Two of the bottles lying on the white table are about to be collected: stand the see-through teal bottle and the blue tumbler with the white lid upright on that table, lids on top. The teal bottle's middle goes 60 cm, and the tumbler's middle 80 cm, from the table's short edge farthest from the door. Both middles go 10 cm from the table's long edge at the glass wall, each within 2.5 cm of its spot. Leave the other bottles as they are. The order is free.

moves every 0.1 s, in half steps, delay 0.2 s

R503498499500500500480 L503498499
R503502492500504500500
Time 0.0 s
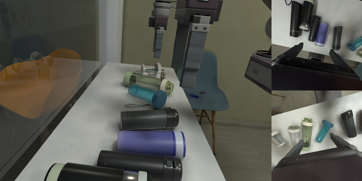C523 R528538444500600500495500400110e584446427 L529527341500600500505500600110e588439327

R504508484501510503500
R505514474501518504500
R504520465502526505500
R505528462502530505500
R505532462502532505500
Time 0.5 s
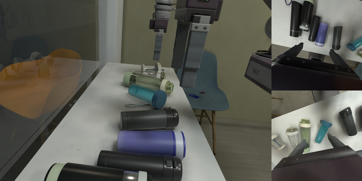C523 R528541440498600501485500401090e585445425 L529526341500600500505500600110e588439327

R505536463502532505500
R504538465502532507500
R505540468502532507500
R506542472502534507500
R504542476500532506500
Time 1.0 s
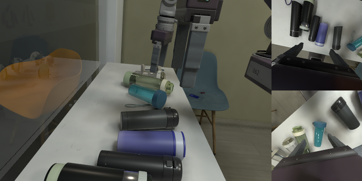C523 R529551431494600505456502410090e584445420 L529526341500600500505500600110e588439327

R502538482501528504500
R501532485501522504500
R502522490501516504500
R502512494501510503500
hold
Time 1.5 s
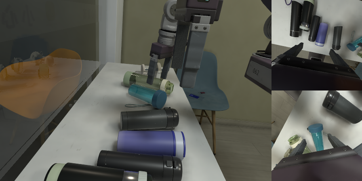C523 R529562425491599508434500425090e580448417 L529527341500600500505500600110e588439327

hold
R503498499
hold
R502502501
R499518502
R496538505
R495558507
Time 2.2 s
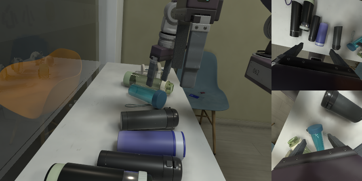C523 R529564425491599508432500427090e579449416 L529526341500600500505500600110e588439327

R494568506500498500500
R494568504
R496558505
R499542504
R499526502
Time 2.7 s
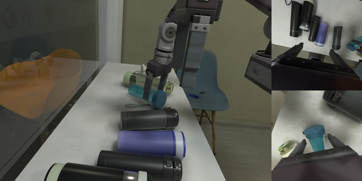C523 R527580427492599508433501426090e571460418 L529527341500600500505500600110e588439327

R500512500
hold
R503498499
R503498499500500500460
R503498499500500500460
R503498499500500500460
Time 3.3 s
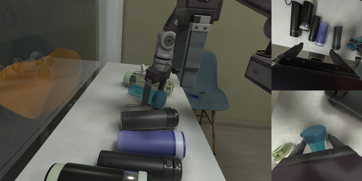C523 R527586427491599508433500426090e568465418 L529526341500600500505500600110e588438327

R502498501500500500460
R500498500500500500460
R501498498500500500490
R503498499499500502490
R502498501499500502490
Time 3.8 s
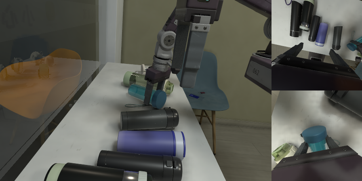C523 R527586427491599508433500426065e568465418 L529526341500600500505500600110e588439327

R502498501
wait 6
R503496499
hold
hold
R503494499
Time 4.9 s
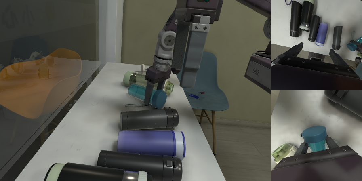C523 R527585427491599508433500426065e568464418 L529526341500600500505500600110e588439327

R503480499
R500460500
R500436500500502500500
R501420498496504499500
R498412495487510500500
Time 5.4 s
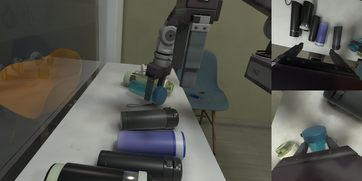C523 R527580427490599508433499426065e570461418 L529527341500600500505500600110e588439327

R494414494480518503500
R491428495473524503500
R489444494471524502500
R488456493471524504500
R486460493471524504500
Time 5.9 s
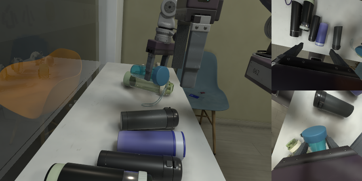C523 R525559426489599494423487438065e580449421 L529526341500600500505500600110e588439327

R483462494471526504500
R481466493473526505500
R479470494473524505500
R479472494473524505500
R476474496471524504500
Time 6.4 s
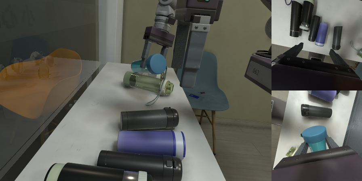C523 R521549424481594471412471463065e583448427 L529526341500600500505500600110e588439327

R474478495471524504500
R472482496473524505500
R472484496473526505500
R472486496473526505500
R469488497473524505500
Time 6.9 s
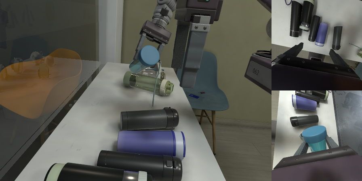C523 R513543423469583453408462493065e583450433 L529526341500600500505500600110e588439327

R469492497473524505500
R467494499473526505500
R467496499473526505500
R466498500473524505500
R468500501473524505500
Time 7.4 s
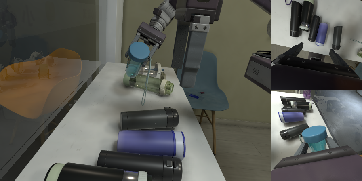C523 R504542423454568443411461525065e580455438 L529526341500600500505500600110e588438327

R468504501473524505500
R468506501473526505500
R467506503473526505500
R468508506473526505500
R468510506473526505500
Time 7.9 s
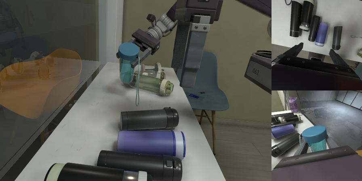C523 R494543423438550440422469554065e577463442 L529526341500600500505500600110e588438327

R470512506473524505500
R469514508473524505500
R469514508473526505500
R469518510473526505500
R463524514473524505500
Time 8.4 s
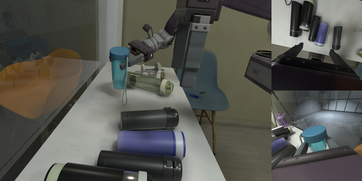C523 R485546426423532445438483577065e572473445 L529526341500600500505500600110e588438327

R455530520473522503500
R449534522482516502500
R451532523
R462524518500504500500
R476512513
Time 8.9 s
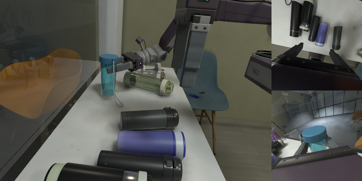C523 R473554431413519454453499588065e568489445 L529526341500600500505500600110e588438327

R490504505
hold
R501498496
hold
hold
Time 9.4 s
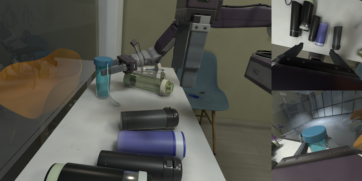C523 R468557434413519455454499589065e567498445 L529526341500600500505500600110e588438327

hold
R503496497
hold
hold
hold
hold
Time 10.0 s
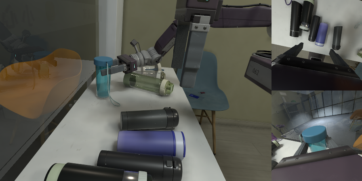C523 R468557433413519455454499589065e567497444 L529526341500600500505500600110e588438327

R503500499
R503504497499500502500
R503506497
R501506498
R501506498
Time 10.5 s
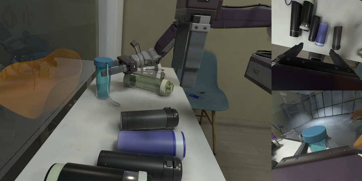C523 R468558433413519455454499589065e567498444 L529526341500600500505500600110e588438327

R503506499
R503504499
R503504499
R503506499
R501498498
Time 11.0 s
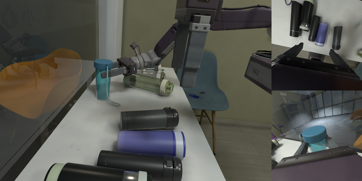C523 R468560433413518455454499589065e567501444 L529526341500600500505500600110e588438327

hold
hold
hold
hold
R503498499
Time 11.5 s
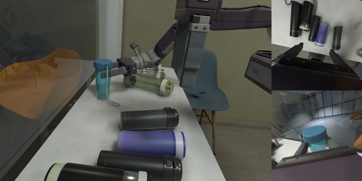C523 R468560433413519455454499589065e567501444 L529527341500600500505500600110e588439327

R503498499500500500532
hold
hold
hold
R506494500
R521490507
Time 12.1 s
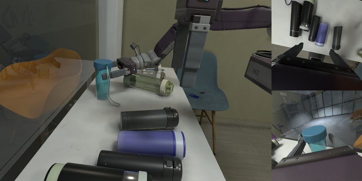C523 R468560433413519455454499589097e567501444 L529526341500600500505500600110e588438327

R536484517
R554476526
R567466533
R574456535
R572446535
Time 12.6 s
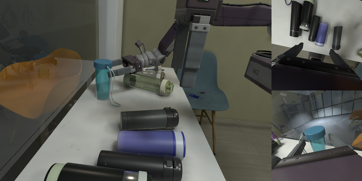C523 R475557437412519456455499589097e569494448 L529527341500600500505500600110e588438327

R562440529
R548442521
R532452512
R521466507
R510482502
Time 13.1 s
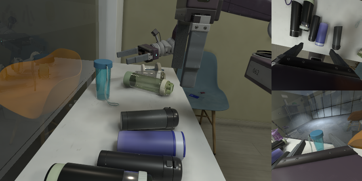C523 R492544446412519456455499589097e578477455 L529526341500600500505500600110e588439327

hold
hold
hold
hold
R503496499
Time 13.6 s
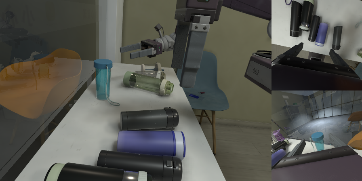C523 R494540447413519455454499589097e580473455 L529526341500600500505500600110e588439327

hold
hold
hold
L500516506501500503481
L498536516501500504500
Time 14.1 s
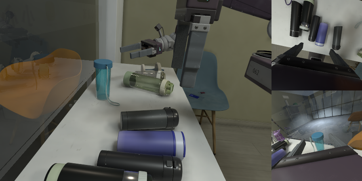C523 R494539447413519455454499589097e580473456 L529526341500600500505500600110e588439327

L496556524499498508500
L494574528501498509500
L495586526503498510500
L496590522502498511500
L496586518500500511500
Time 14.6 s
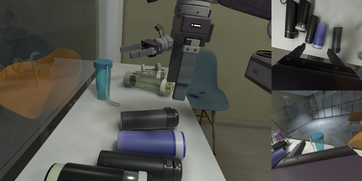C523 R494539447413519455454499589097e580473456 L528538346496600500504501600091e585441331

L497578514501500509500
L499558508502500507500
L501538504
L500518500
L501506498501500503500
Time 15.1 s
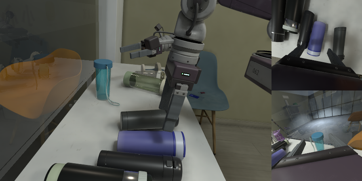C523 R494540447413519455454499589097e580473455 L527560351489599500503500600091e578448335

hold
hold
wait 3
L503496497
hold
L501498496
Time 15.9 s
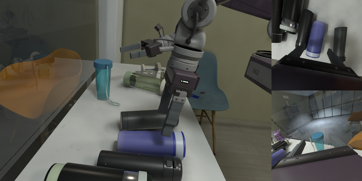C523 R494540447413519455454499589097e580473456 L527563351488599501503500600091e577449336

hold
hold
L498514499
L496530499500498500500
L496542499
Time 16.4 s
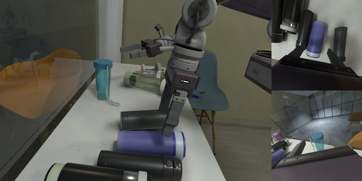C523 R494539447413519455454499589097e580473456 L527563351487599501503500600091e577449336

L494544498
L496538501500500500500
L499528504
L500520506
L500514511
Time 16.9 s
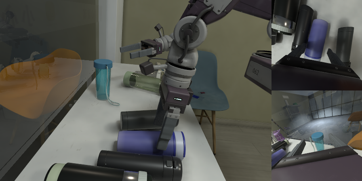C523 R494540447413519455454499589097e580473455 L525574351488599500502500600091e572456337

L499514515
L501522515
L499528508
R501498498 L496532501
L498528495
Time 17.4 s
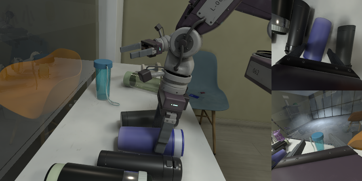C523 R494540447413519455454499589097e580473456 L525579355488599500502500600091e570461340

L499520496
hold
hold
hold
L503498499500500500460
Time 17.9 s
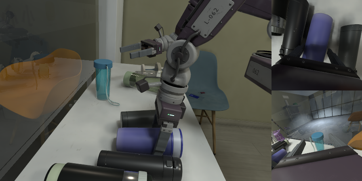C523 R494540447413519455454499589097e580473455 L524585354488599500502500600091e567465341

L501500498500500500460
L501500498500500500460
L501500498500500500490
L503500499500500500490
L503500499500500500490
hold
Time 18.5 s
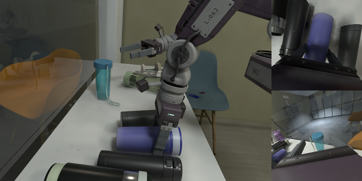C523 R494540447413519455454499589097e580473456 L524585354488599500502500600078e567465341

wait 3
L501480498
L501460498
L500436500502498501500
L500418500504496499500
L497412503513488494500
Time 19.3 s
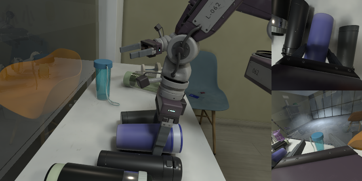C523 R494540447413519455454499589097e580473456 L524581354488599500502500600078e568463341

L493416508520480490500
L490432511525476490500
L489448513527474491500
L487458512527474491500
L487462512525474490500
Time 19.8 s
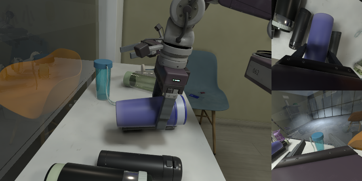C523 R494540447413519455454499589097e580473456 L522560356493599512488487599078e574452334

L482464515525472490500
L479466516527472491500
L479468516527474491500
L477472517526474492500
L474474518524474492500
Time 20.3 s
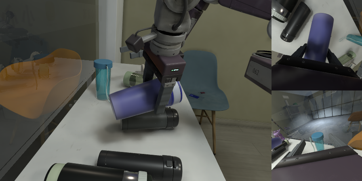C523 R494540447413519455454499589097e580473456 L518551361496594534462468587078e573452328

L472474520525474490500
L471478521527474491500
L469480521527474491500
L467482520526474492500
L465482521526472492500
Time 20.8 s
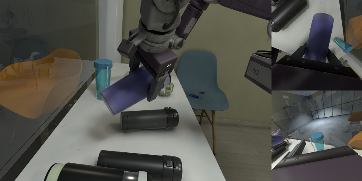C523 R494540447413519455454499589097e580473456 L510544366494584554439454565078e570455324

L462484522525472490500
L462486522525474490500
L463490521526474492500
L463490521526472492500
L463492521526472492500
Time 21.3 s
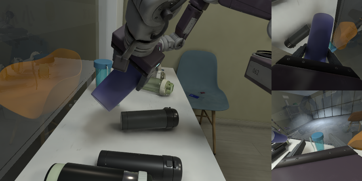C523 R494540447413519455454499589097e580473456 L500540373486571569422449536078e565461322

L463494521524472492500
L463496521525474490500
L463498521527474491500
L463500519526472492500
L466502517524472492500
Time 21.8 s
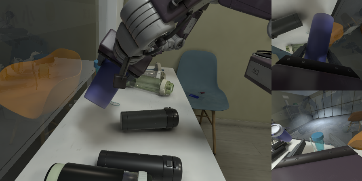C523 R494540447413519455454499589097e580473456 L489539379473555579412452503078e562468322

L467504516525472490500
L469506516525474490500
L469508514524474492500
L472508513524472492500
L475510510525472490500
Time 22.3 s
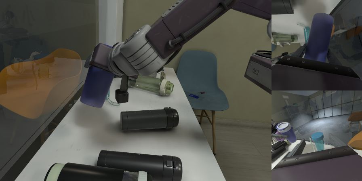C523 R494540447413519455454499589097e580473456 L479540384457539581412464470078e559475324

L477514511525474490500
L478516509525474490500
L480518508525472490500
L483528507524472492500
L483540507524474492500
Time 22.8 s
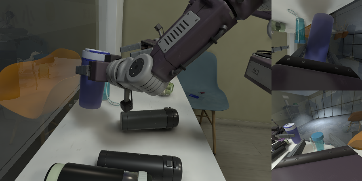C523 R494540447413519455454499589097e580473456 L471544387440525576420482443078e557482329

L487552506517482493500
L494560504508492496500
L499550502
L503534499500498500500
L504516499
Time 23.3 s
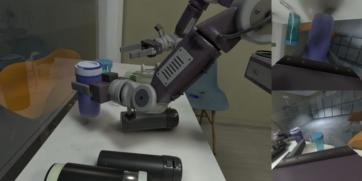C523 R494540447413519455454499589097e580473456 L466556389428517567432499427078e556496334

hold
hold
hold
hold
hold
